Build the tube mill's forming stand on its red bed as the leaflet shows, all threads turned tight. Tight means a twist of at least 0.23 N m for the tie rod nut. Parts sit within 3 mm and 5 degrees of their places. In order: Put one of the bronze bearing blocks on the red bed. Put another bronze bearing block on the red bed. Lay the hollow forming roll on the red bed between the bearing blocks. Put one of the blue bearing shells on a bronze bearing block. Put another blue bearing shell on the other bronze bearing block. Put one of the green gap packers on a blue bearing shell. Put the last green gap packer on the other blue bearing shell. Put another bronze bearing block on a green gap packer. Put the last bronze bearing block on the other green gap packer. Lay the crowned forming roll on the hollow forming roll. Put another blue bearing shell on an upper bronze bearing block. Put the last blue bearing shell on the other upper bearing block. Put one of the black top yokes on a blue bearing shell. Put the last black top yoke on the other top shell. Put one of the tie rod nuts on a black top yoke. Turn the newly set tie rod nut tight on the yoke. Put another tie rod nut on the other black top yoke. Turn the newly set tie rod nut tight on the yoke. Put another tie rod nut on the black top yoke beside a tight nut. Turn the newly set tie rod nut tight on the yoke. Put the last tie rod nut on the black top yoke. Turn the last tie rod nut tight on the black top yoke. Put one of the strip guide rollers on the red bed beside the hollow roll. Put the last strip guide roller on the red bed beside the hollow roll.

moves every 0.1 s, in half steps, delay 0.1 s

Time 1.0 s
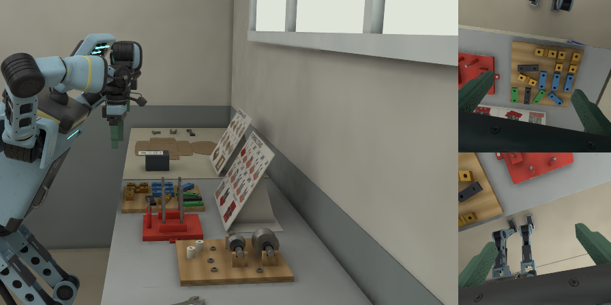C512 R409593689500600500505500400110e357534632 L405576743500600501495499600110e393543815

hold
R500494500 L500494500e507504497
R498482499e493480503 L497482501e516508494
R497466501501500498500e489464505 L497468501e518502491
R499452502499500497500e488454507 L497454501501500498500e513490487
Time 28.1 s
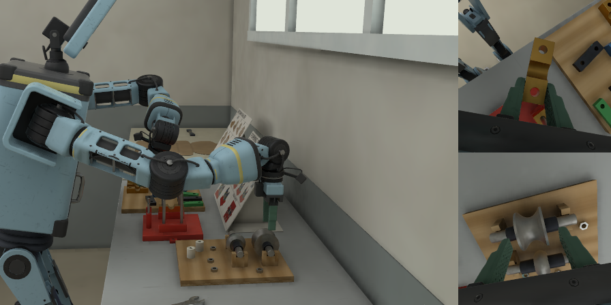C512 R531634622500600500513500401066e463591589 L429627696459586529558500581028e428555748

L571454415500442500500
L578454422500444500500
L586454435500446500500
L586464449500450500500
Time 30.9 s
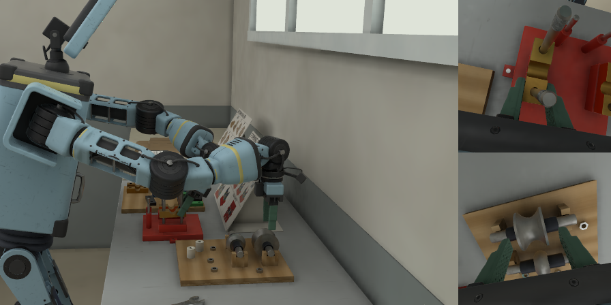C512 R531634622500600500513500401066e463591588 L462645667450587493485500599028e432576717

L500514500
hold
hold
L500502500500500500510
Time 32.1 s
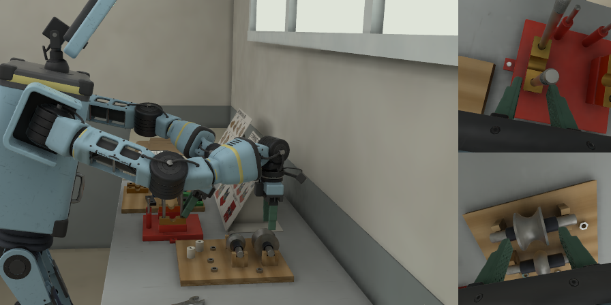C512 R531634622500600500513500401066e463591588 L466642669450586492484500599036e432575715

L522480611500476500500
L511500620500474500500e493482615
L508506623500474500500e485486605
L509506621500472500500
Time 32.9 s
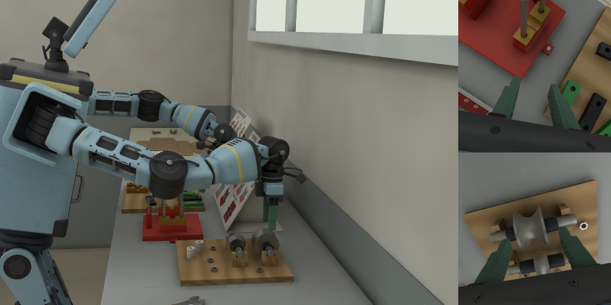C512 R531634622500600500513500401066e463591589 L473638719457587474449500586040e426570755

L499508621502472501500
L493508623500472500500
L488506624500474500500e468502548
L480506621500474500500e467500546
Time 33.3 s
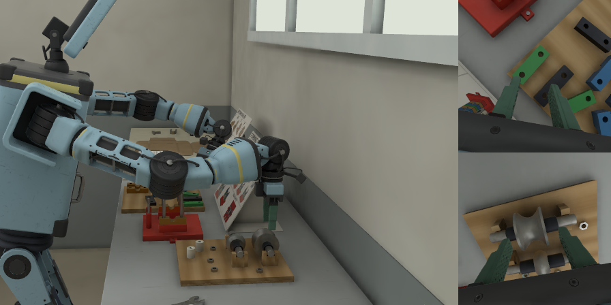C512 R531634622500600500513500401066e463591588 L473640746464587466431500573040e419571768

L471506620500474500500e462502549
L461508616500474500500
L457510615502474501500
L463516593502480501500
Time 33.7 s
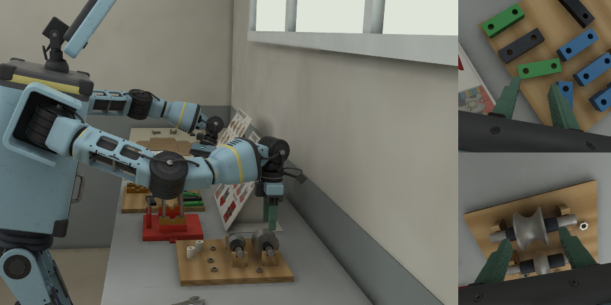C512 R531634622500600500513500401066e463591588 L467641773471586459418500557040e410572779

L473532559500488500500
L487532530500494500500
L496518509
hold
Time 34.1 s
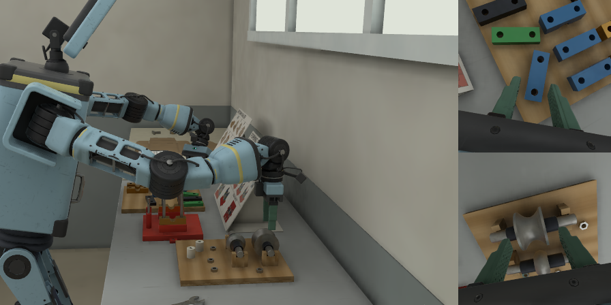C512 R531634622500600500513500401066e463591588 L461647787476586456412500548040e406576782

hold
hold
R492516504
R486534510502498501500
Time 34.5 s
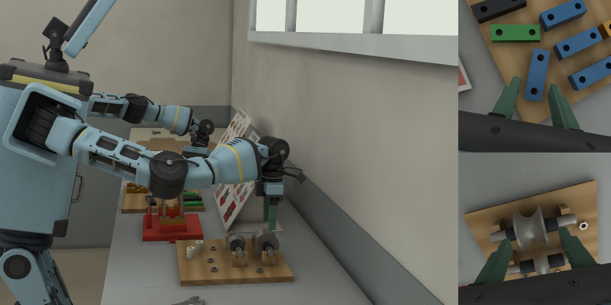C512 R531634622500600500513500401066e463591588 L460647787476586456412500548040e406577782

R488542507
R496536502
R500522500
hold
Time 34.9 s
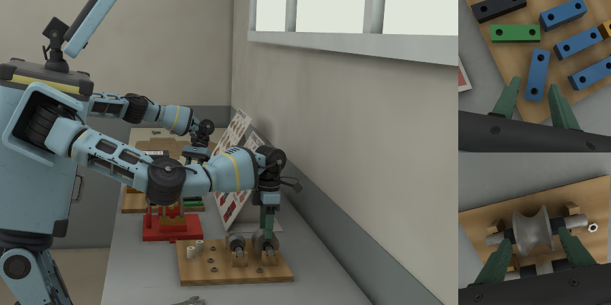C512 R529641623500600501514501401066e461596588 L461647787476586456412500548040e407577782

R500500500
R500500500498500499466
hold
R500500500500500500500
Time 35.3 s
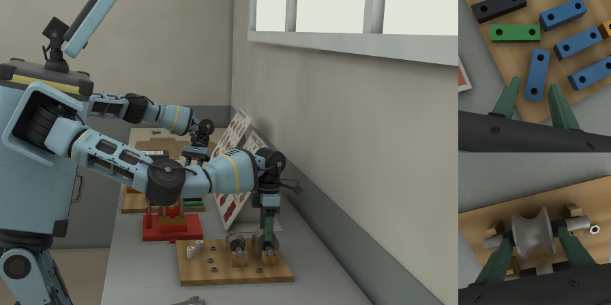C512 R529642624500600500514500401058e461596588 L461647787476586456412500548040e406577782

hold
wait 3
R499472502
R497442505
R483402515
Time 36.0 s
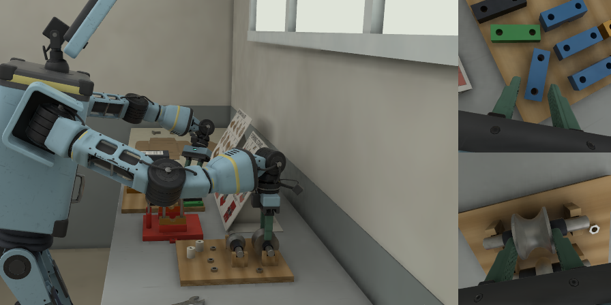C512 R529642623500600500514500401048e461596588 L461647787476586456412500548040e407577782

R465380532e509460482
R440402551e507458471
R424432565e504460469
R415450571500500500500e504458476
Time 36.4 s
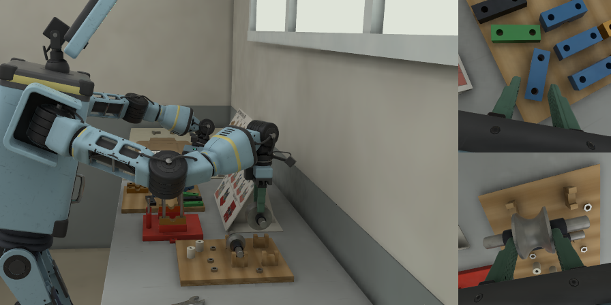C512 R521622630500600500514500401048e463589584 L461647787476586456412500548040e406576783

R414450572e507448483
R412452571501500498500e510438492
R411452573e512432503
R411452573e513430516
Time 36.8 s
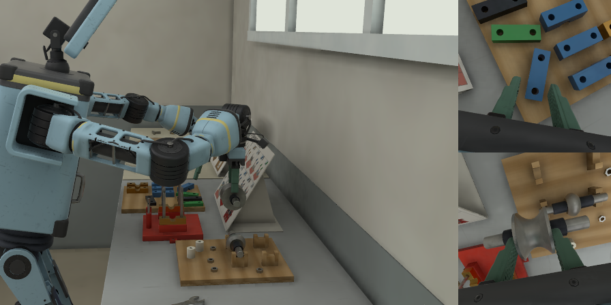C512 R502614645500600500514500401048e464579581 L461647787476586456412500548040e407577782

R410452575e513432528
R410450575e511446541
R410450575e510450550
R409456576e507450558
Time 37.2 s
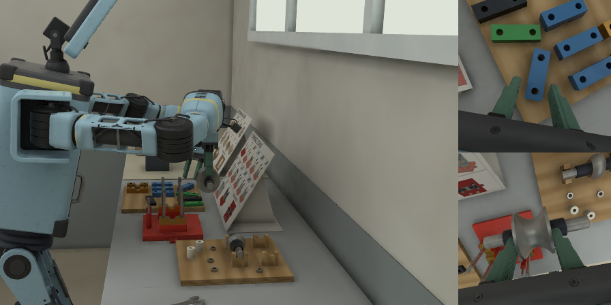C512 R482605661500600500514500401048e467566587 L461647787476586456412500548040e406577782

R412466571e504464563
R421486565e502484562
R432512556e502502554
R453534538e502518537
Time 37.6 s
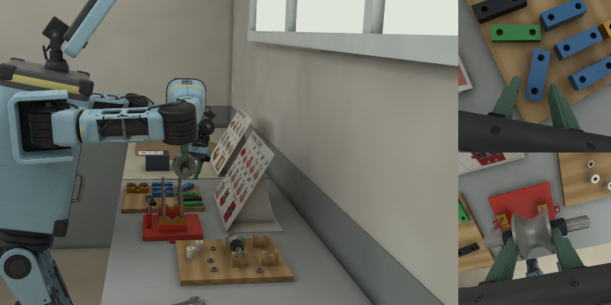C512 R463600676500600500514500401048e468559600 L461647787476586456412500548040e407577782

R472544524501500498500e500524522
R485550512e499526509
R491554503e501530503
R497556501e500530500
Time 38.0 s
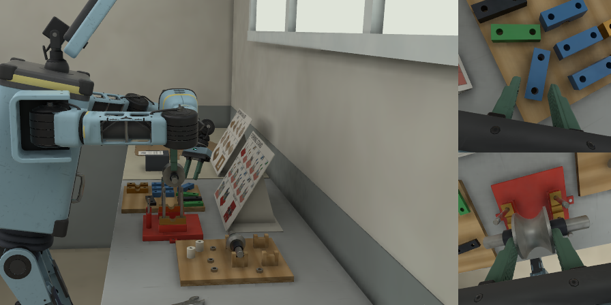C512 R455611682500600500515500401048e468565606 L461647787476586456412500548040e407577782

R499556502e498530499
R500554500e497528498
R498556499e497530498
R498552499e497528501
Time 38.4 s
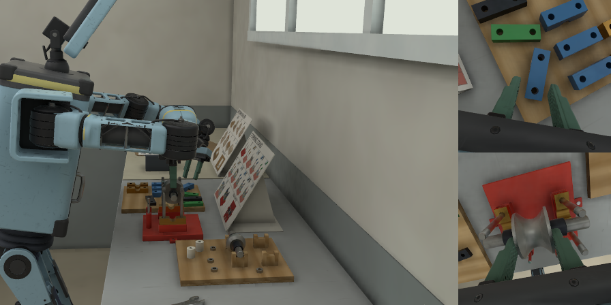C512 R455626682500600500515500401048e468572606 L461647787476586456412500548040e407576782

R498544499e497522501
R498522499e497512501
hold
hold
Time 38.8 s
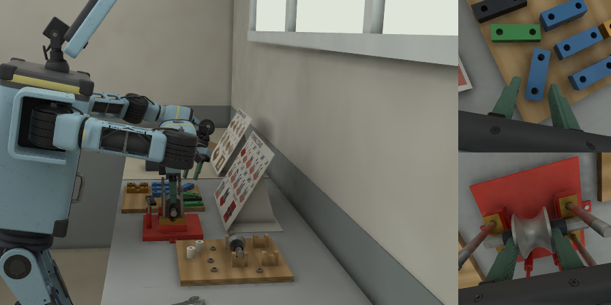C512 R455637682500600500514500401048e467578606 L461647787476586456412500548040e407577782

hold
R496500499
R494508501503498499500
R494512501
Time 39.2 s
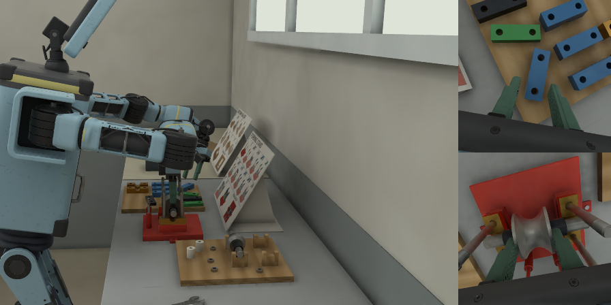C512 R454637682500600500514500401048e467578606 L461647787476586456412500548040e407577782

R497510501
R498504499
hold
hold
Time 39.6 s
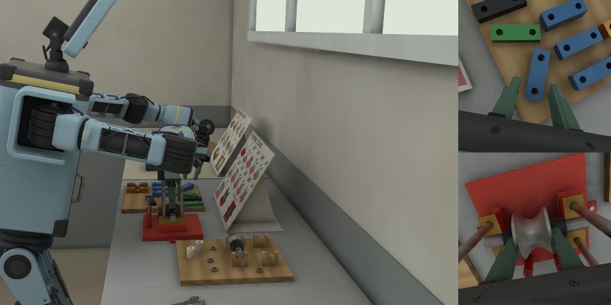C512 R454641682500600501515501401048e466581605 L461647787476586456412500548040e407577782

R498502499500500500510
R498502499500500500508
hold
R500502500
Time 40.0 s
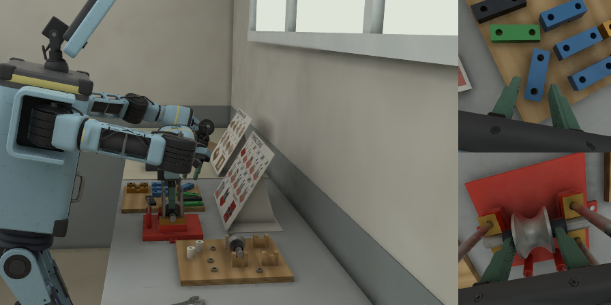C512 R454641682500600501515501401056e466581605 L460647787476586456412500548040e407577782

R502488501
R504462501e506474499
R528448497500500500491
R569458493
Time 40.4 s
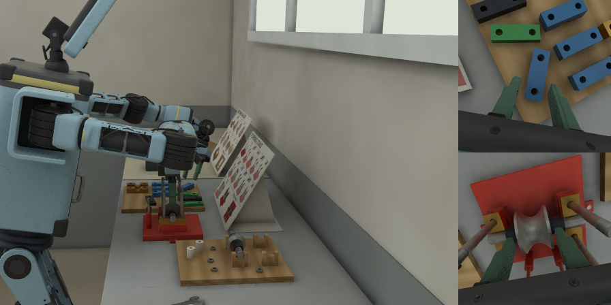C512 R455635682500600501515501401049e467578605 L461647787476586456412500548040e407577782

R599474489
R609488484499500502500
R606494467
R595496443
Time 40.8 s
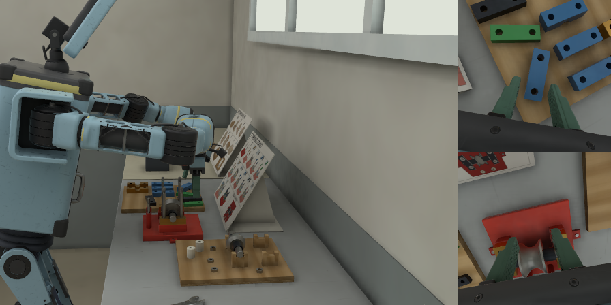C512 R476631679499600501515501401047e468574603 L461647787476586456412500548040e407577782

R582498420e498488441
R565498406e494488429
R553496398e489492423
R542498393e485494421
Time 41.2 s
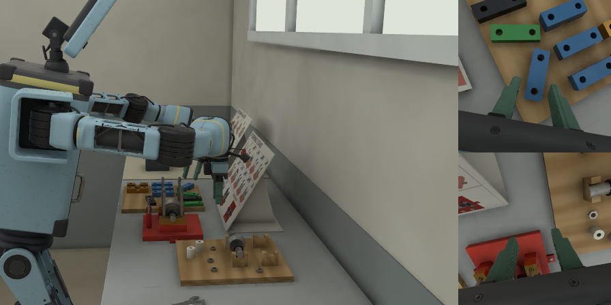C512 R493630661500600501515501401047e467572591 L461647787476586456412500548040e407577782

R537498390e481494420
R532498390497500501500e478494425
R531496391e474494430
R531498391e471496435
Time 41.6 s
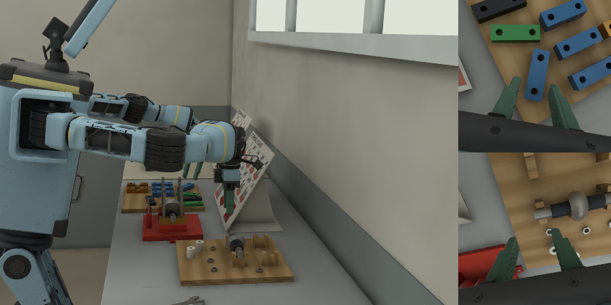C512 R502630637500600500515500401047e463571573 L461647787476586456412500548040e406577782

R526510410e475500450
R518526444
R508532474
R503514492
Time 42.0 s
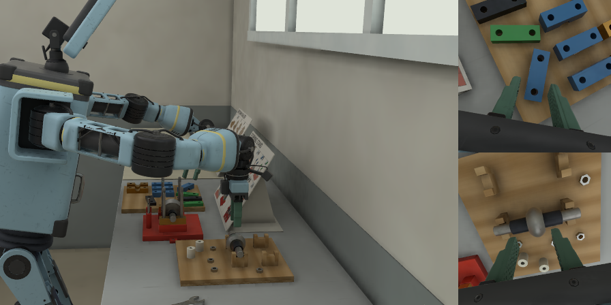C512 R507634621500600500515500401047e458571562 L460647787476586456412500548040e407577782

hold
hold
hold
L497518501501498498500
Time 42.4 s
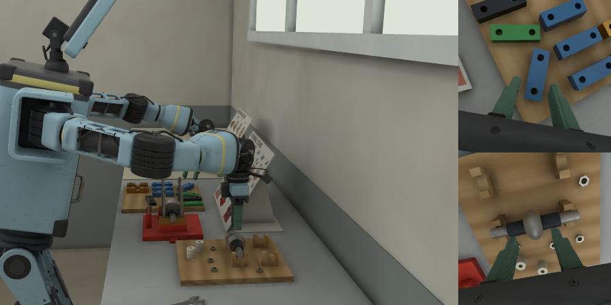C512 R507634620500600500515500401047e457572561 L461647787476586456412500548040e406577782

L493536503
L493542503
L500536500
L501522498
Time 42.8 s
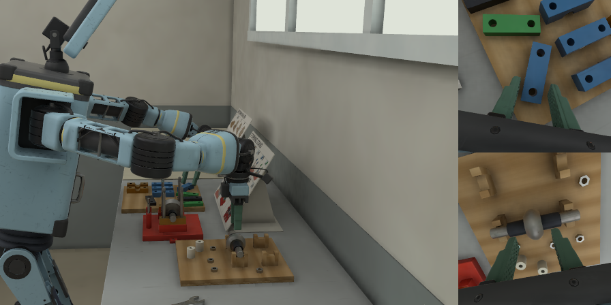C512 R507634620500600500515500401047e457572561 L459654788477587456412500547040e406580782

hold
hold
L499500502500500500476
hold
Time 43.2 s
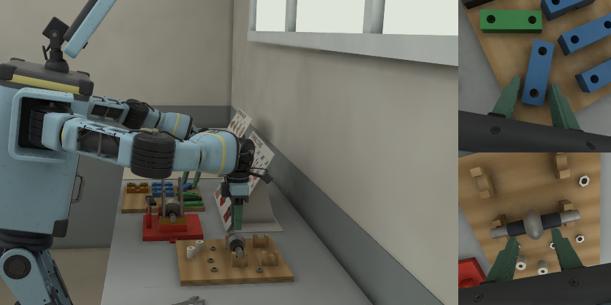C512 R507634620500600500515500401047e457572561 L460656787477587456412500547039e407582780

hold
hold
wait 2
L502470497
L502442487500504500500
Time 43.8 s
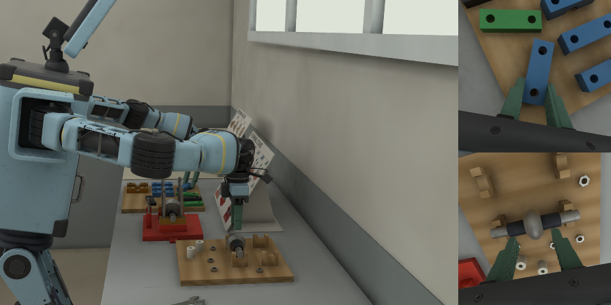C512 R507634620500600500515500401047e457572561 L459656788477587456412500547028e407582780

L499432458500512500500
L496440426499522502500
L498446405499528502500e497452508
L498452391497532501500e509458497
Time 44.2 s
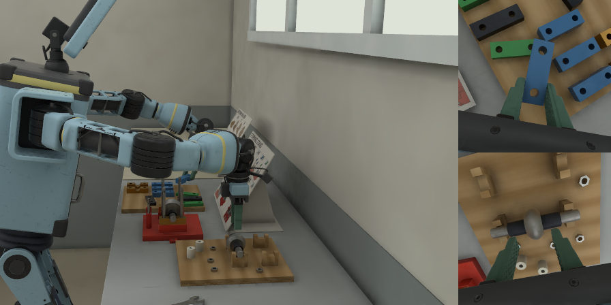C512 R507634620500600500515500401047e457572561 L459644779473587459417500555028e403572786

L498456384497534501500e517466485
L498454384500534500500e525470476
L497456385499534502500e531474468
L497458385499534502500e538478461
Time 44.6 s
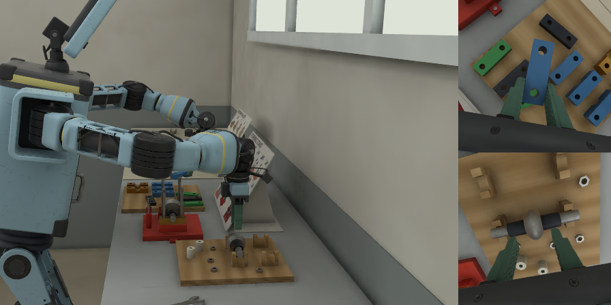C512 R507634620500600500515500401047e457572561 L459634754464587467433500574028e406564784

L497456385499534502500e541478453
L500454385497534501500e544476445
L498456384497534501500e546478437
L497458385499534502500e546480430
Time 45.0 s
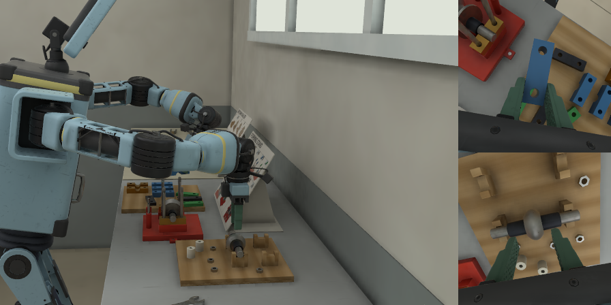C512 R507634620500600500515500401047e457572561 L458625729456587478455500589028e415558774

L498456388500532500500e542480422
L499460394500530500500e538482417
L498478417499524502500
L497506450499514502500
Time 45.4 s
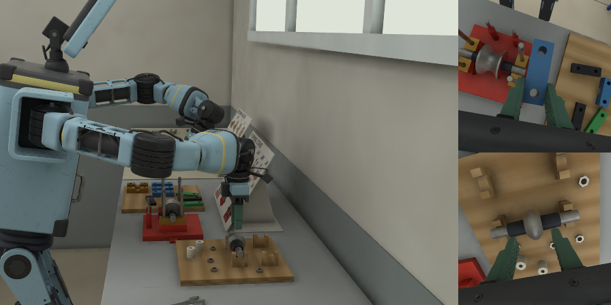C512 R507634620500600500515500401047e457572561 L458615705452587489478500598028e424554757

L500512478498506499500
hold
hold
L500498500
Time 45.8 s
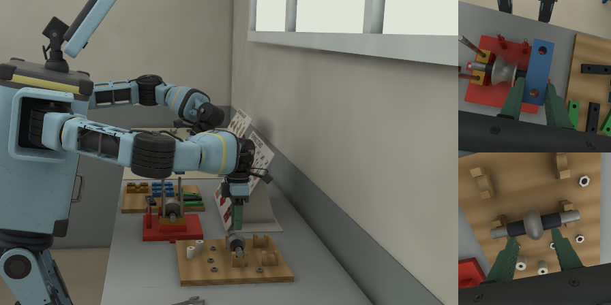C512 R507634620500600500515500401047e457572561 L457617698451587493485500599028e427555751

L500498500501500503500
L500504500
L497514501501502506500
R500500500 L497518501501502506500
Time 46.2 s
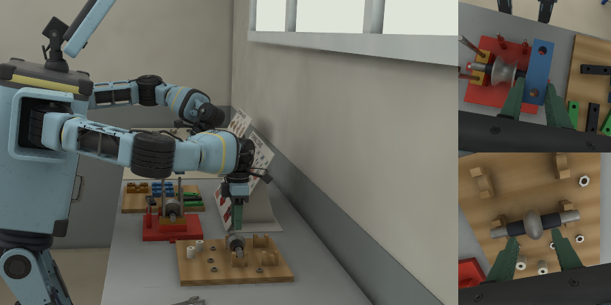C512 R507634620500600500515500401047e457572561 L457617698450586493485500599028e427555751

L497518501
L500516500502500501500
L500514500
L500510500
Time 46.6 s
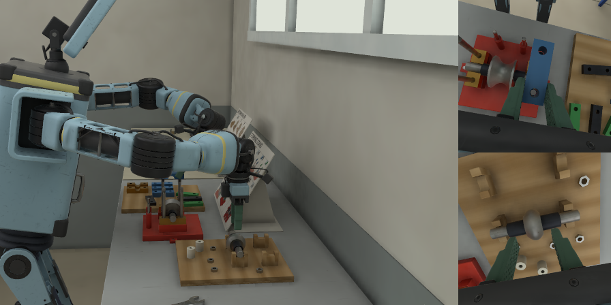C512 R507634620500600500515500401047e457572561 L457621698448585494486499599028e428558749

hold
hold
L500520500
L500544500
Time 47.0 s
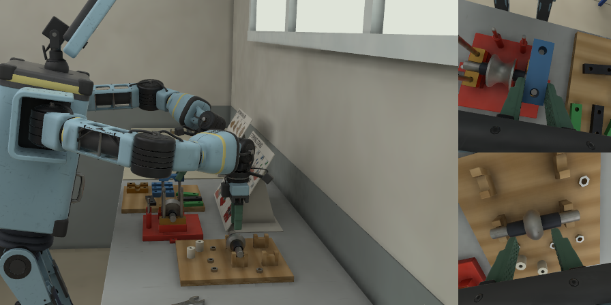C512 R507634620500600500515500401047e457572561 L457623698448585494486498599028e428559749

L499562502
L500566500
L500562500e504530491
L500550500e503522492
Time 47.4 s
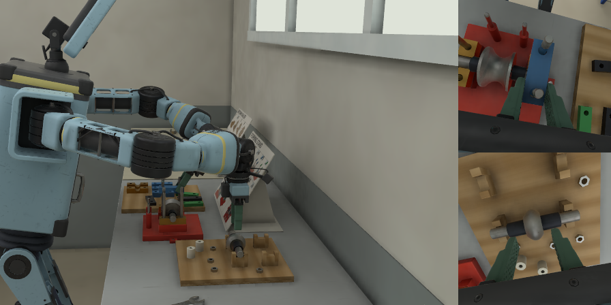C512 R507635620500600500515500401047e457572561 L457635698448585494486498599028e429567748

L500536500e500520493
L500524500e499514494
L500512500
hold
